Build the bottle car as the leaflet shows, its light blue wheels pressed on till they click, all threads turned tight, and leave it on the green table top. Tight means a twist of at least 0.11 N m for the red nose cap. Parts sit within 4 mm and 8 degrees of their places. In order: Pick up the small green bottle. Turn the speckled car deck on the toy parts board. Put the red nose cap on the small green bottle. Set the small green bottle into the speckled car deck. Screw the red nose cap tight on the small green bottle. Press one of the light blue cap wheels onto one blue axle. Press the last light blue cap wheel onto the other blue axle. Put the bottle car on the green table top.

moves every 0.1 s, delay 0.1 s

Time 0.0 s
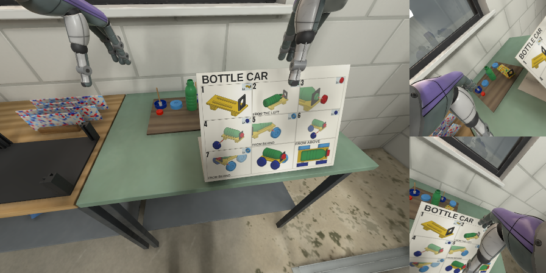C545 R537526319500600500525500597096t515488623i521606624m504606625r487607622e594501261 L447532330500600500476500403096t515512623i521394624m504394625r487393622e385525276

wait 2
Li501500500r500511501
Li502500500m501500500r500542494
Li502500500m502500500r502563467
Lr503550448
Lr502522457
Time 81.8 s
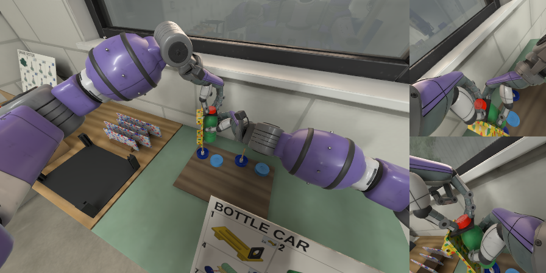C545 R504590352419551528534503594041t515519624i521574625m504575625r487571621e593560268 L503572353500600498422499438022t516471624i524434625m506434625r490458556e420546308

R500500501501495500500t500538486 L500499501500517499500e501498501
R500500501501497500500 L500499501500511499500t499470488
hold
L500499500500501500500t497470488
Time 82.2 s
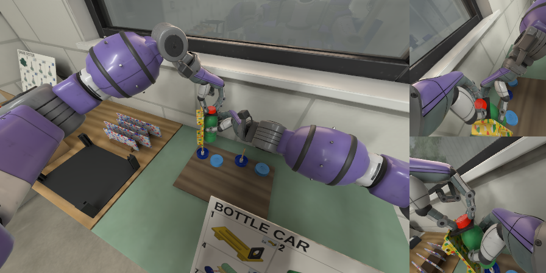C545 R504590352417551524529502596041t515519624i521574625m504575625r487571621e593559268 L503572353501600498411500454022t518471624i524434625m505434625r490457556e421546308

hold
L500500500500501500500
R500500500500498501500 L500500500500506500500t496470488
R500500500500496501500 L500500500500511500500
R500500500500495500500 L500499500500514499500
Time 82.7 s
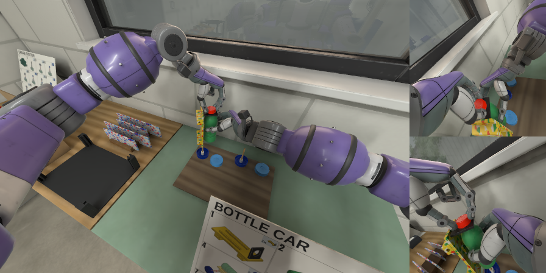C545 R504590352417550523528503596041t515519624i521574625m504575625r487571621e593559269 L503572353501600498410500457022t518471624i524434625m505434625r490457556e421546308

R500500500500495500500 L500500500500513499500
L500500500500509500500t495470488m500514494
hold
hold
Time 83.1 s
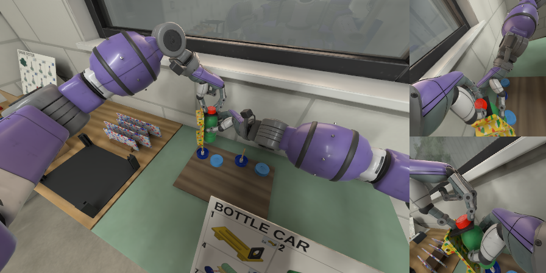C545 R504590352416550519523502597042t516518624i521574625m504575625r487571621e594556269 L503572353501600497404500473022t518471624i523434625m505435625r490457556e423546309

hold
Lt493471488
hold
Rt499540486i500479495
Lt492471488
R499500500500498500500
hold
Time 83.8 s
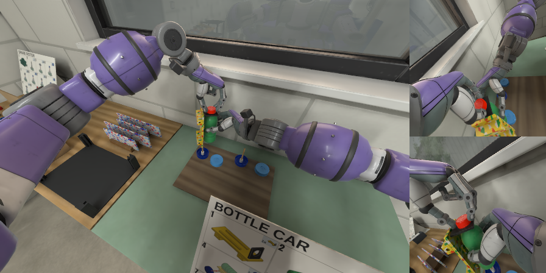C545 R504590352416550519523503597042t516518624i521575625m504575625r487571621e593556270 L503572353501600497404500473022t517471624i523434625m505435625r490457556e423546309

hold
R500500499500498500500 L500500500500506499500t491471487
R500500500500496500500 L500500500499512499500
R500500500501495501500 L501500500499515499500
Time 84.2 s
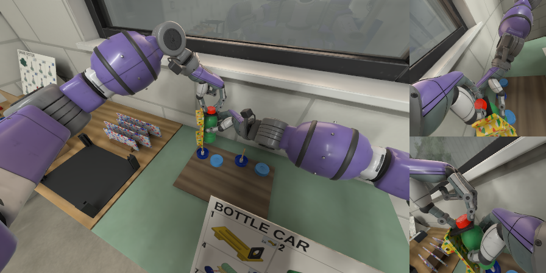C545 R504590352415551517521503598042t516518624i521575625m504575625r487571621e594554270 L503572353501600497402500480021t517471624i524434625m504434625r490457556e424547309

R500499500501495501500 L501499501500514499500
R500499499500496500500 L500500501500509500500
Rt497540485 L500499500500504500500
hold
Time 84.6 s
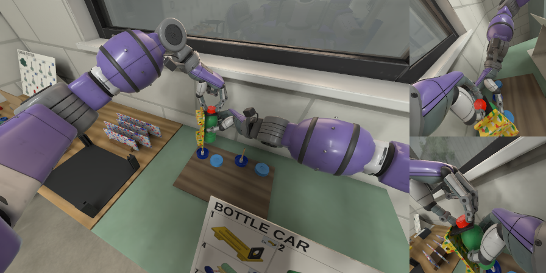C545 R504590352414550513517503599042t516518624i521575626m504575625r487571621e594551271 L503572353501600496400501492022t515471623i524434625m504434625r490457556e426546310

R499500500
L500500501t492471488i498515495
hold
L500500500500502500500
R500500499501498500500 L500500500500504500500t502474490m501513495
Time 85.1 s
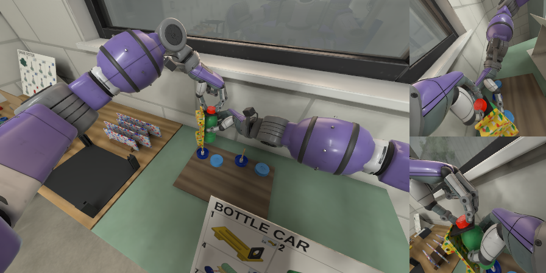C545 R504590352414550513516503599043t513517624i521574626m504576625r487573622e593551271 L503572353501600496400501493013t501465620i524435625m505439624r490457556e427547310

R502500501t502540486i499481495r501493498 L500500500499507500500t515487497i498512497m500506498
R503500501500498501500 L500500500499508499500t514494500i499507498m500506498
R503500501500498501500t503540487r501494499 L499500500500508499500t512499502i499504499m500505499
L498500500500505500500t508502502i500502500m500504499
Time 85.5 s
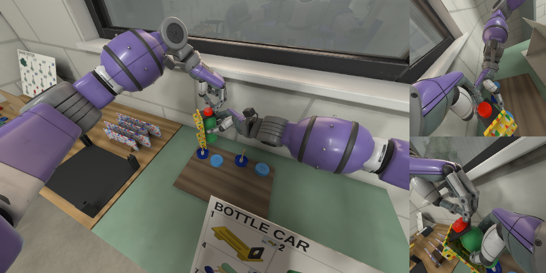C545 R504590352414550511514502599043t511517624i521574626m504576625r488574621e593550272 L504572353501600496400501501000t508451617i523445623m506442623r490457556e429546311

Rt506539487i499482495m500487496r501495500 Lt506505503i500501501m500503500
Lt504507504i500500501
R503500501499500501500t507538488i499484496m500488497 Lt504508504m500502500
Lt503511504i501495501m500497500r500500501
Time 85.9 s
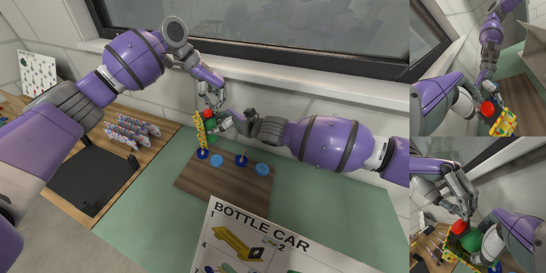C545 R503590352414550510512501599043t509516624i521573626m504576625r488575621e593549272 L503572354502600496400502505000t512454620i523444624m506443624r490457556e430546311

R503499502t509538489 Lt503515504i501494501m500496501r500502507
Lt503518504i501494501m500495501r500502507
Lt504518504
R503498502t510538489i499485496m500489497r500495499 L499502499t505516503r500501505
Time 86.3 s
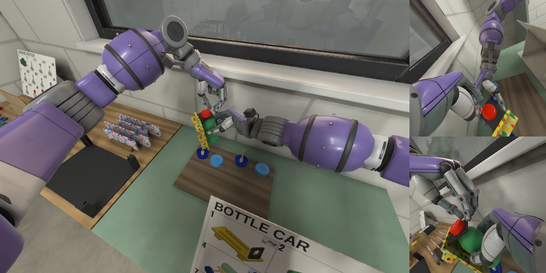C545 R503591352414550509512502599043t510516624i521573626m504575625r489575621e593549272 L503571354502600496400502505007t512461622i524439625m507439625r490459561e430546311

Lt506513503
hold
Rt512539488r499496500 Lt507507502
Lt507505501
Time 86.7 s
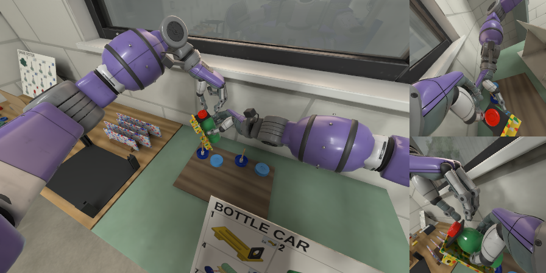C545 R503591352414550509511501599044t510515624i521573625m504575625r489575621e593549272 L503572354501600496400502505021t513474625i524437625m507438625r490460566e430546311

L500501499t507509500i500495500m500494500
Rt513540487i499484496r500495500 L500499499t508515500i500489500m500489500
L499499499499501500500t508519499i500487500m500487500
L499499498t509517499m500492500
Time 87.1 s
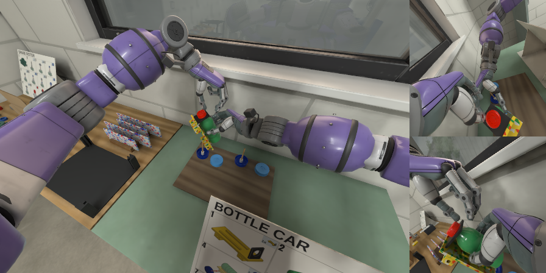C545 R503590352414550509511501599044t512515624i521573626m504575625r488576621e593548272 L503571354501600496400502506036t513480625i524430625m507430625r490460566e430546311

Li500496500
Rt511542486r500494499 L499500498500500501500
Lt507503500
Rt503542484i499477494m500488496r500494499 L500500500t498493501
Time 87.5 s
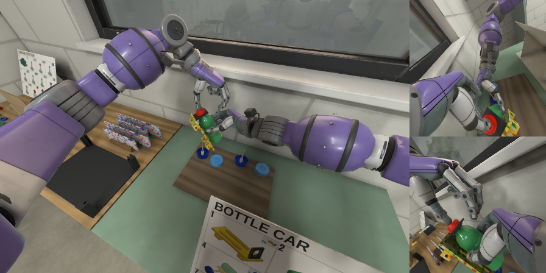C545 R504590352414550509512502599043t522518624i520576626m504575625r488574621e593548272 L503571353501600496400501507055t521494624i524424625m507424625r490460566e430546311

Rt500542484i500475493m501487496 Lt496490501
R500499500500501500500 Lt496490501
Rt499542484r500495499 Lt497491500
Rr500494499 Lt497491500
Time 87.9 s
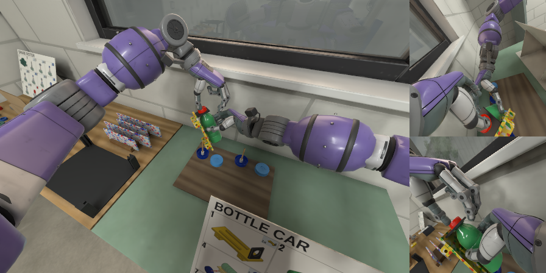C545 R504591352414550510513502599042t522518624i520576625m504575625r487573621e594549272 L503571353500600496400501507049t518488625i524424625m507424625r490460566e430546311

Lt496491499
Rt498542484r501494499 Lt496493499i500497500m500497500
L501495500t496500499i500492500m500491500
L500487500t496509500i500487500m500486500
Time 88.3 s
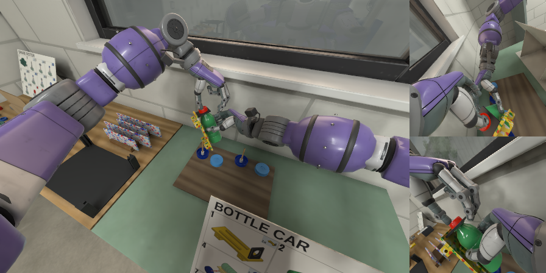C545 R505591352414550510514502599042t521518624i520576625m504575625r487573622e594549272 L503571353500600496400501507047t516485625i524423625m507423625r490460566e430546311

R500500500500500500500t497542484 L492481502500494502500t498512500
L480481504499486506500t501510500e486484498
R504502498497503501500 L480486504499487506500t502505500e486486497
R509503495492507503500 L490494502499493503500
